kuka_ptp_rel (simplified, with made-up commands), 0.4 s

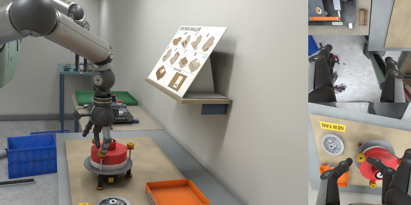R joints 117 55 -130 118 -68 6 41, 458 -313 173, 1 0 -100, -30 95 0, 35, tips 0 -27 145, 23 103 129, 0 25 146, -23 103 129. L joints -8 132 7 126 -60 30 -130, 398 391 323, 0 0 -100, 0 -100 0, 126, tips 0 76 145, 23 -74 147, 0 -74 147, -23 -74 147. Torso joints 836. Base. Camera 372 -1280 572, 25 94 -23, 97 -24 8

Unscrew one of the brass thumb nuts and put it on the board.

R: PTP_REL {A1 -3.45, A2 -0.50, A3 1.09, A4 -0.63, A5 1.01, A6 -2.11, A7 0.22}
R: GRIP(18.7)
R: SET_thumb({thumb_x 0.0, thumb_y 8.4, thumb_z -2.2})
R: SET_index({index_x 0.0, index_y -1.8, index_z 0.8})
R: SET_middle({middle_x 0.0, middle_y -12.2, middle_z -3.5})
R: SET_ring({ring_x 0.0, ring_y -1.8, ring_z 0.8})
L: PTP_REL {A1 -0.09, A2 -0.06, A3 -0.02, A4 0.07, A5 0.06, A6 -0.16, A7 0.06}
SET_torso({t1 1.0})
